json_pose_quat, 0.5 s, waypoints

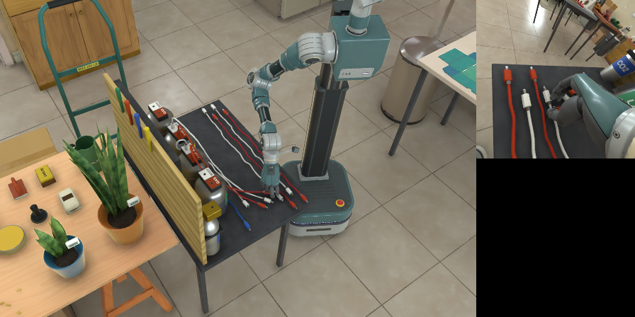R 361 -308 726, 4 12 -99, 98 -19 1, 21, tips 15 27 124, 23 60 122, 6 67 125, -10 41 65, -21 39 60. Base. Camera 1501 -562 2334, -64 5 -77, 7 100 1
{"arm": {"position": [0.361, -0.308, 0.726], "rotation": [0.035, -0.768, -0.637, -0.052], "gripper": 0.021, "thumb": [0.015, 0.027, 0.124], "index": [0.023, 0.060, 0.122], "middle": [0.006, 0.067, 0.125], "ring": [-0.010, 0.041, 0.065], "little": [-0.021, 0.039, 0.060]}, "base": [0.000, 0.000, 0.000]}

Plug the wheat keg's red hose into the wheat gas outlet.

{"arm": {"position": [0.360, -0.307, 0.718], "rotation": [0.040, -0.769, -0.637, -0.044], "gripper": 0.026, "index": [0.024, 0.067, 0.125]}, "base": [0.000, 0.000, 0.002]}
